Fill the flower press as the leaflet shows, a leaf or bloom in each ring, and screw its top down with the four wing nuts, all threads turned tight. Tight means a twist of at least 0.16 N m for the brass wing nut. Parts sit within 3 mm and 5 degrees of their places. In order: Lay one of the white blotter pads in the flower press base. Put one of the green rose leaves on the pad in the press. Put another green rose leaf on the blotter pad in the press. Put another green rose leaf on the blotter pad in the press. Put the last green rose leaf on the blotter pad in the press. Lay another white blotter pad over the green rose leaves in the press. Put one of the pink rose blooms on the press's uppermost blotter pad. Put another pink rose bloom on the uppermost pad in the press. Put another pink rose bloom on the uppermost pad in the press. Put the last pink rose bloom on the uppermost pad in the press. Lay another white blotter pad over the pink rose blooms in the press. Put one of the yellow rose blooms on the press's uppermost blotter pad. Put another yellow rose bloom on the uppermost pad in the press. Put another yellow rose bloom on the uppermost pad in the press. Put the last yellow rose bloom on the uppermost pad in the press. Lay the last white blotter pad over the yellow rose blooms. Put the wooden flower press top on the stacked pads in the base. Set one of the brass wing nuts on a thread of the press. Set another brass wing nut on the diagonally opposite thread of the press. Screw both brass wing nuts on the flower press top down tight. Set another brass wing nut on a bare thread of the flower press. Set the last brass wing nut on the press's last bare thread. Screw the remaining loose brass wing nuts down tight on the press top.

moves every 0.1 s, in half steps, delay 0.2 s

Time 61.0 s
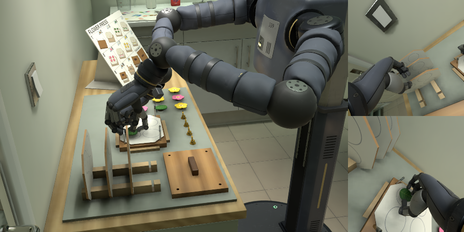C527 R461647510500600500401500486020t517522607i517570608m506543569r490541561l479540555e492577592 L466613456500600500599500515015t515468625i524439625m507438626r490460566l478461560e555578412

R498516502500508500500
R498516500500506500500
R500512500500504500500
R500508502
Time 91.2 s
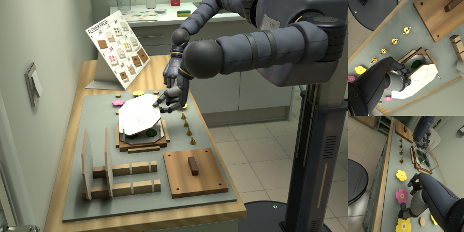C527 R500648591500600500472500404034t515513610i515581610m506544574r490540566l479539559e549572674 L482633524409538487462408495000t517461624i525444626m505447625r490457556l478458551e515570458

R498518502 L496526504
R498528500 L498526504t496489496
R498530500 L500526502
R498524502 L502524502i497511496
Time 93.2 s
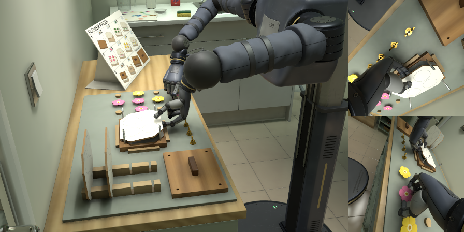C527 R499655592500600500472500404027t517518607i516576608m506544571r491540563l479539557e547574673 L483643525409538487462408495014t515467624i523438626m506438625r490459560l478460555e515576459

Rm500500499r499501499l500501499 Lr500500502
L504502500
L508502502l501500501
L510504502
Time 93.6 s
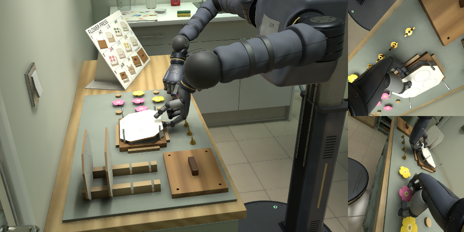C527 R499655592500600500472500404027t517518607i516576608m506544569r490541561l479540555e547574673 L483643525408538487462408495014t515467624i523438626m506438625r490460565l478461558e515576459

L512506501r500500501
L514508501
L516506501
L522500503
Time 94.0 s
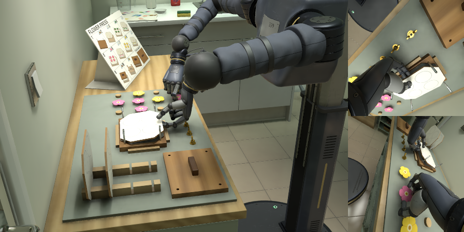C527 R499655592500600500472500404027t517518607i516576608m506544568r490541561l478540555e547574673 L486644525408538487462408495014t515467624i523438626m506438625r490460566l479461559e515578460

R500498498 L530492505
R498488494500502500500 L530468503
R491474484500506500500e490490498 L526442501502496500500
R480460461500512502500 L525422487514480501500
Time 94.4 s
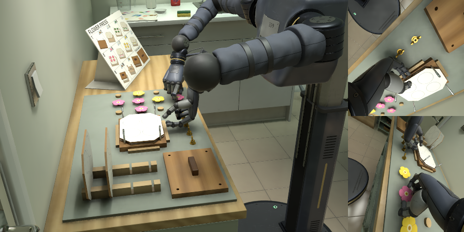C527 R499654591500600500471500404027t517518607i516576608m506544568r490541561l478540555e546574673 L492641526408538488462408495014t515467624i523438626m506438625r490460566l479461559e515577461

R469448437500518500500 L525416471526460503500
R463442421502522500500 L518430455538442504500
R456438410502526500500 L512450447544432506500
R452442404500530500500t499502500i501497499 L508458446546428506500
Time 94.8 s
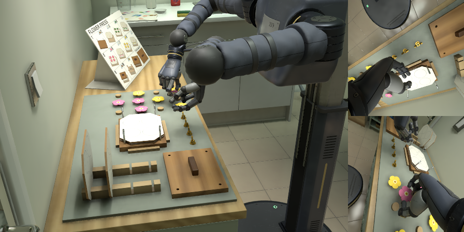C527 R493643579500600500460500409027t517518607i516576608m506544568r490541561l478540555e537573669 L498625520413540470469410468014t515467624i523438626m506438625r490460566l479461559e517572453

R452450400500530500500 L508458446546426506500
R450466398500530500500 L506460444546428506500
R448484394498532500500 L497462440546428508500
R447502392498534502500e413520394 L485464439546428506500e547502436
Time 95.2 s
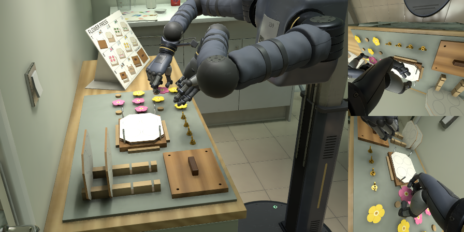C527 R482632557501600501440501420027t516518607i517576607m506544568r490541561l478540555e516576654 L500616507435552444502429430014t515467624i523438626m506438625r490460566l479461559e525575440

R447518392500532502500e425524387 L473468437546428506500
R448530396500532500500e439530382 L459472434546428506500
R450540398500532500500e453534382 L445478428546428506500
R454544406500528502500e467536387 L429484427546430508500
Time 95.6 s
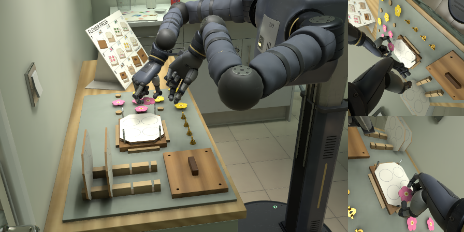C527 R471635533501600500422501437027t516518607i517576607m506544568r490541561l478540555e500581629 L496609492466572439548458423014t515467624i523438626m506438625r490460566l479461559e536577426

R458544416500526502500e480532397 L417488423546430508500
R467534437500520502500 L409490422546430506500
R480524461500512502500 L405494422544430506500
R491514484500506500500 L403496424544432506500
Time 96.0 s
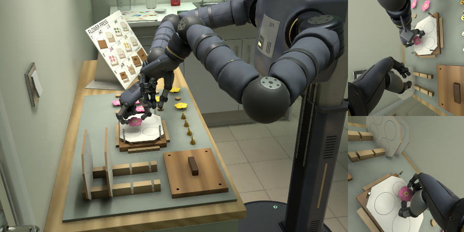C527 R462643514500600500412500453027t516518607i517576607m506544568r490541561l478540555e495587606 L480607476491590458586485450014t515467624i523438626m506438625r490460566l479461559e546579418

L405496424544432508500
R500502502 L411504428540436508500
L423514435534444507500
L450526460522464505500
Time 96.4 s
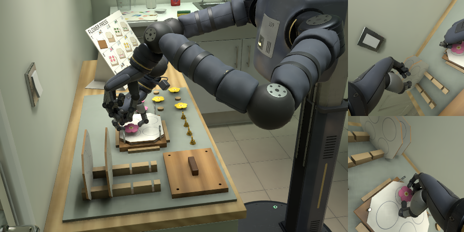C527 R461645512500600500410500455027t516518607i517576607m506544568r490541561l478540555e495588603 L460607459501599489600499498014t515467624i523438626m506438625r490460566l479461559e546583419

L477532485510484504500
L494522498
Le500496498
hold
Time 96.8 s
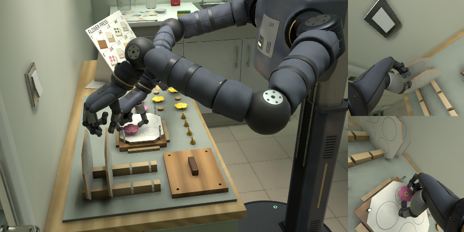C527 R461645512500600500411500455027t516518607i517576607m506544568r490541561l478540555e495588603 L453612454500600500599500515014t515467624i523438626m506438625r490460566l479461559e546586420

L500500502500500500500
R500500500
R500508500500502500500
R500514500500504500500
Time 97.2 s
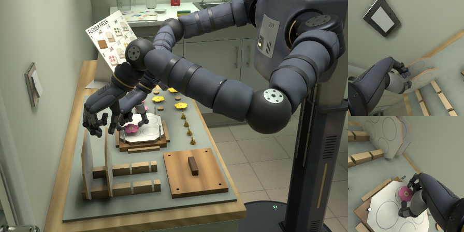C527 R461645512500600500411500455027t516518607i517576607m506544568r490541561l478540555e495588603 L453613454500600500599500515014t515467624i523438626m506438625r490460566l479461559e546585420

R500516500500504500500
R500512502
R500506502
hold
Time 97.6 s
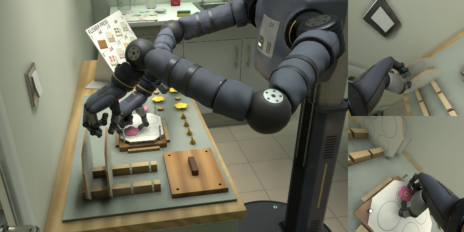C527 R461648512500600500409500457027t516518607i517576607m506544568r490541561l478540555e495590602 L453613454500600500599500515014t515467624i523438626m506438625r490460566l479461559e546585420

R500500500
hold
Rt501502500i500498500
Rt500501500i500499500
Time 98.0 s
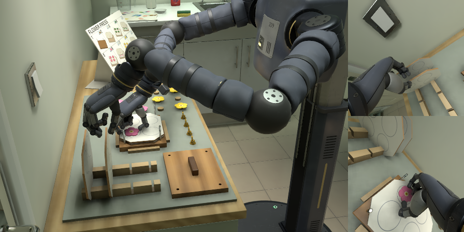C527 R461649512500600500409500458027t516518607i517576607m506544568r490541561l478540555e495590602 L453613454500600500599500515014t515467624i523438626m506438625r490460566l479461559e546585420

Rt500499500i500501500
Rt499498500i500502500
Rt499496502i499504503
Rt499496503m500500503r500500502l500500502
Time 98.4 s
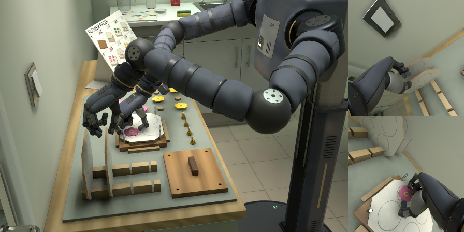C527 R461649512500600500409500458027t516518607i517576607m506544568r490541561l478540555e495590602 L453613454500600500599500515014t515467624i523438626m506438625r490460566l479461559e546585420

Rt500497502m500500504l501499503
Rm500500504r500500502
R500500502i499501500r500500502l500500502
R498492506l500500501
